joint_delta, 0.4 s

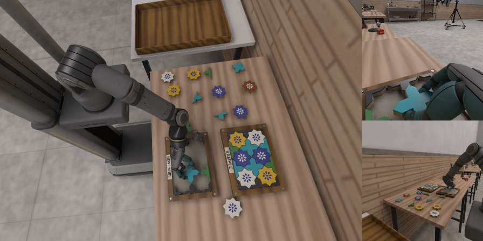R joints 45 42 20 106 86 -58 13, 424 -356 893, 46 -49 -74, -73 -69 0, 19, tips 12 16 104, 13 58 105, 5 38 54. Torso joints 561. Base. Camera 445 -450 1586, -4 41 -91, 99 -9 -8

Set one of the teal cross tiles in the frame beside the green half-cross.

R493528492489487501517485t500506499i501495499m500500500
